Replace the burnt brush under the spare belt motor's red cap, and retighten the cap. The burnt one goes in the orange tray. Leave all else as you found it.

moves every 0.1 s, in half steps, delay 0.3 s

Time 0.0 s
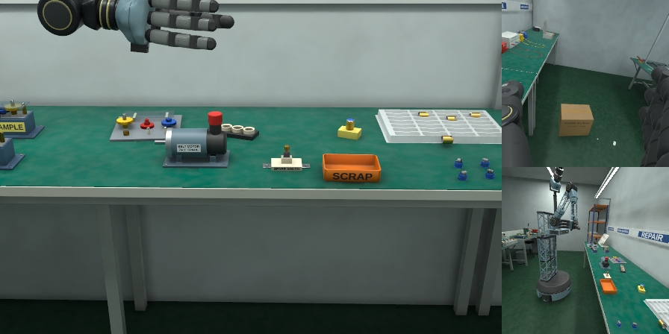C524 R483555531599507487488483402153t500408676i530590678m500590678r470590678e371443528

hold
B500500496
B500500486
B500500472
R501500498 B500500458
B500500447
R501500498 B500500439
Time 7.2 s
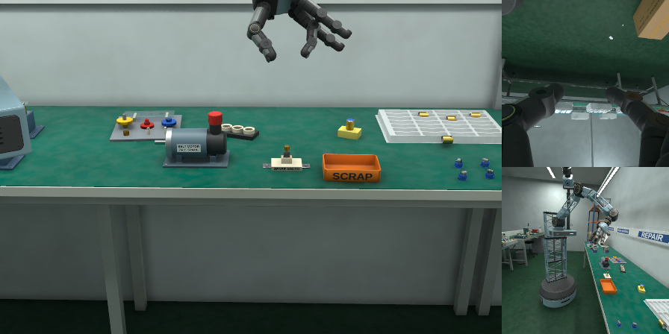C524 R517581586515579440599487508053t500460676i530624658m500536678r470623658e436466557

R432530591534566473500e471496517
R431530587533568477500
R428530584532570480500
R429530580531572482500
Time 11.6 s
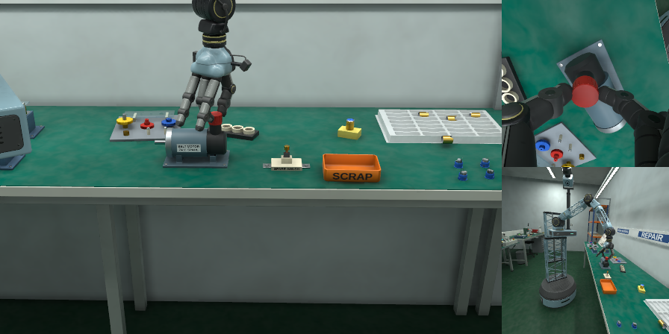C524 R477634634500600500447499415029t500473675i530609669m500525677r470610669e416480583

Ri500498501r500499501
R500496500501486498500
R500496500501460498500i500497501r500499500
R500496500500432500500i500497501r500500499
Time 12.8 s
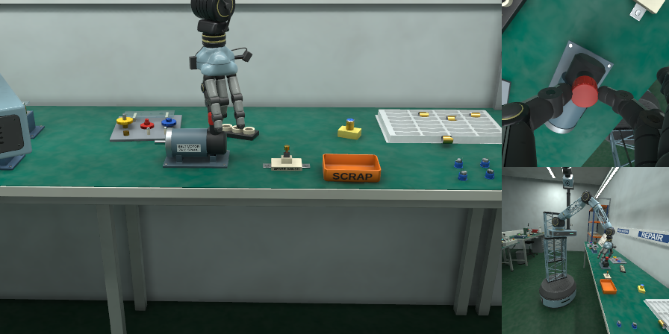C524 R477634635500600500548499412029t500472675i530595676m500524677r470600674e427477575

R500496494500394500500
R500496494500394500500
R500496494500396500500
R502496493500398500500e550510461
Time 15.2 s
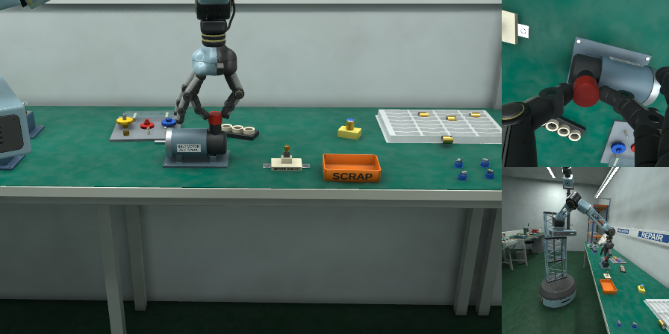C524 R476633635500600500403500476029t500473675i530594676m500525678r470596676e477499538

R501494498500418500500e525536475
R501496496500426500500
R501496496502444500500t500513495m500479492
R499496496502466500500t500501500m500498500e508510490
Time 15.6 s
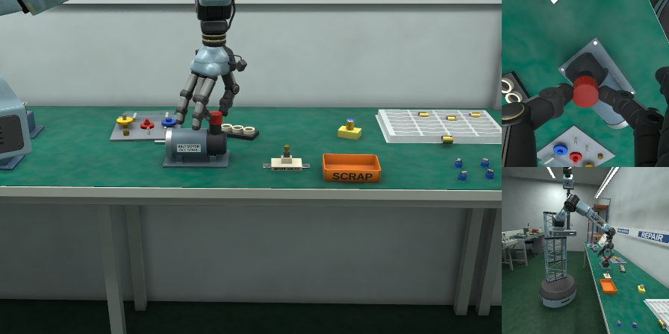C524 R477633635500600500437500422029t500473675i530594676m500525678r470596676e481505534

R499496496500484500500t500500499m500501500
Rt500501500
Rt500501500m500501500
Rt500501500m500501500
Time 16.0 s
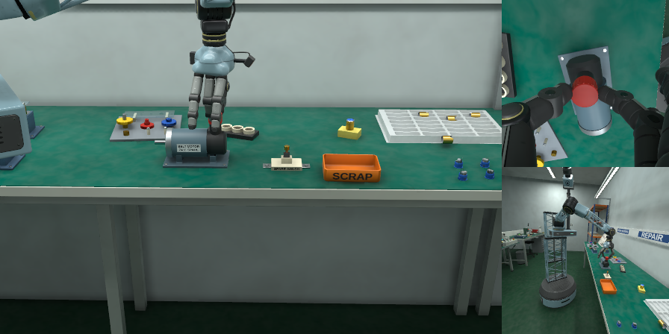C524 R477633635500600500475500403031t500471676i530594676m500525678r470596676e484510532

R500498498500500500500t500498499m500505500
Rt500495499i500514493m500507500r500514492
Rt500494499i500520489r500518489
Ri500522486r500522486
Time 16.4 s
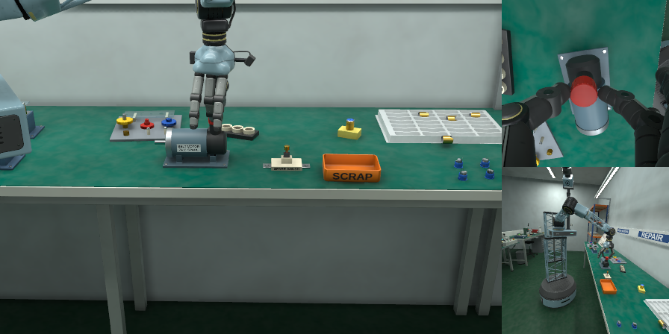C524 R477633635500600500477500403036t500469676i530594676m500528678r470596676e485510531

R500500500500504500500t500499500i500516489r500516488
R500500500500524500500i500511491r500511492
R500500500500548500500i500506495r500506495
R498500500500568500500i500502498e490482509
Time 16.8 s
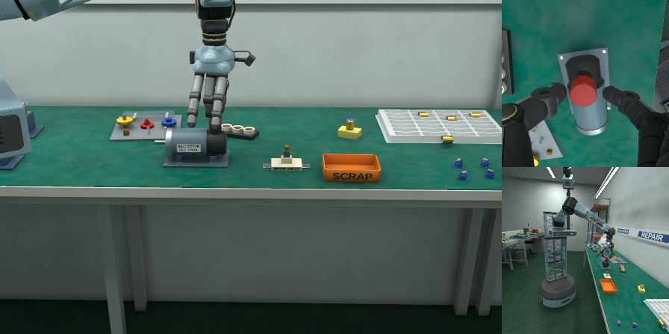C524 R477633634500600500476500403047t500463675i530618663m500533678r470618662e484510531

R500500500500580500500i500505496
R500500500500584500500r500503497e486478512
R500500500500584500500
R498502499498584500500i500501499e465454532
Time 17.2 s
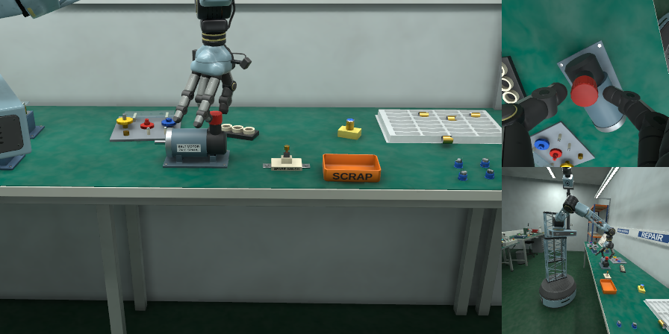C524 R476633635500600500441500419046t500464675i530621661m500533678r470622660e483507533

R500500500498586500500e437424555
R499496502500590500500e428422559
R500496500500590500500
R501500498500590500500r500504496
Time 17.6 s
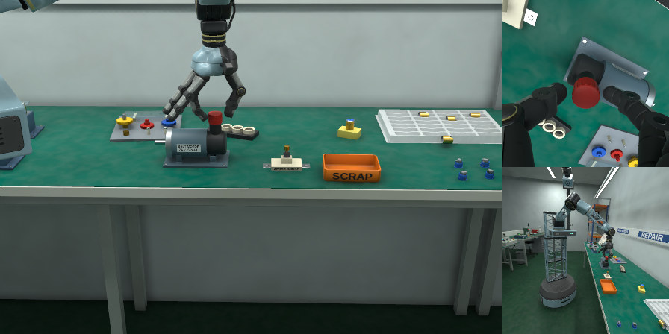C524 R477633634500600500404500471046t500464675i530625657m500533678r470622660e478500537

R502500500500592500500
R498500500500594500500
R500500500498594500500
R502500500498594500500
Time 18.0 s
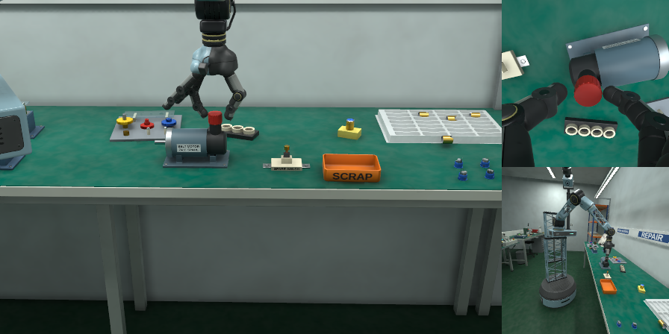C524 R477633634500600500408500539046t500464675i530625657m500533678r470622660e466488546

R500500500500594500500
R498500500500596500500
R500500498500598500500
R500498500500600500500
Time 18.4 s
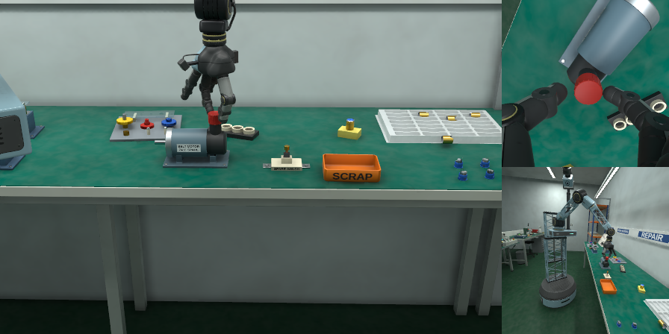C524 R477633635500600500456500590046t500464675i530625657m500533678r470622660e458483553

R498500499500600502500
R500500500500600500500
R500500500498602500500
R498500500498604500500
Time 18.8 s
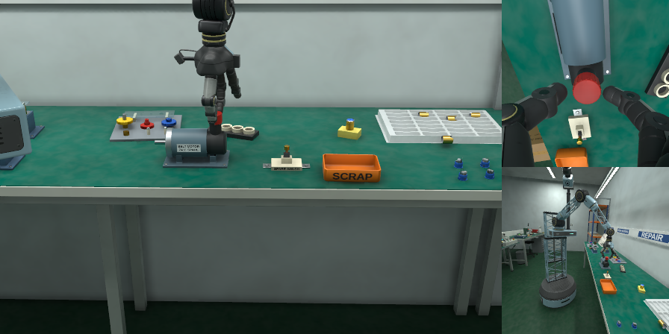C524 R477633634500600500538500592046t500464675i530625657m500533678r470622660e447479560

R498502500500604500500
R500500500500604500500
R500500500500604500500e464498528
R500500500500604500500
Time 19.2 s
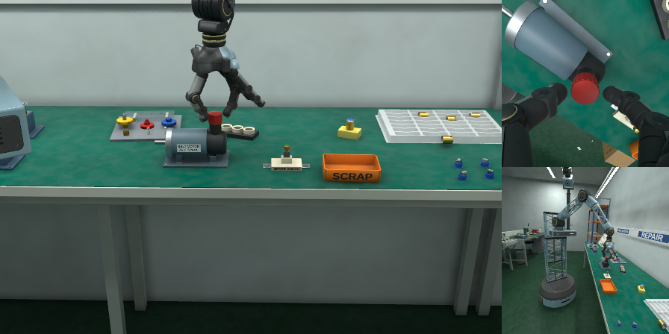C524 R477633634500600500588500547046t500464675i530625657m500533678r470622660e440477566

R500502500500604500500
R498500500498604500500
R498500500498604500500
R500502500500604500500
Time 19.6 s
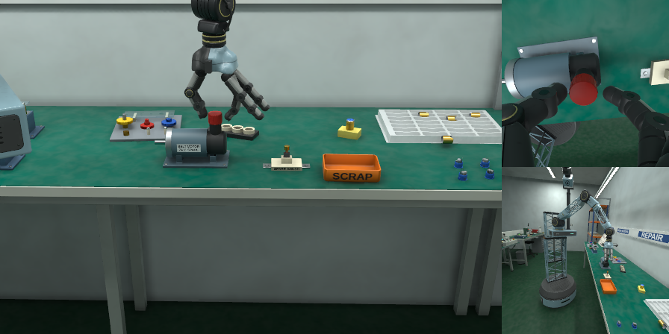C524 R477633634500600500595500470046t500464675i530625657m500533678r470622660e431477572

R500502500500604500500
R500500500498602500500
R500500500498600500500
R500500500500590500500
